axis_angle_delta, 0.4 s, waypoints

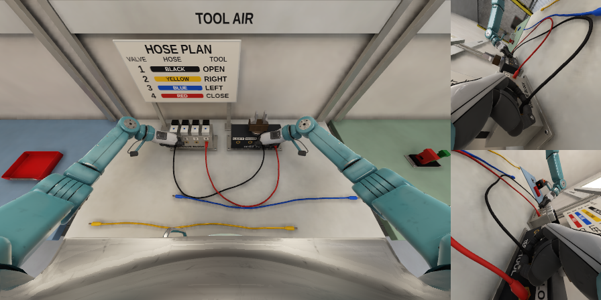R 534 -176 51, 31 11 -95, 0 99 12, 0, tips 18 36 105, 18 58 107, 7 44 64. L 533 233 51, 31 -11 -94, -1 99 -12, 0, tips 18 -36 105, 18 -57 108, 7 -44 65. Base. Head 0 56. Camera 109 0 635, 57 0 -82, 0 -100 0

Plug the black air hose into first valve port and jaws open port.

right position: 1.5 -0.3 0.3; rotation: -0.03 -0.73 -0.68 0.5; thumb: 0.2 1.6 -0.9; index: 0.4 -1.7 -1.1; middle: 0.0 0.1 -0.1
left position: 0.0 0.0 0.0; thumb: 0.2 -1.7 -1.0; index: 0.4 1.7 -1.1; middle: 0.0 -0.1 -0.2
base: 0.0 0.0 0.0
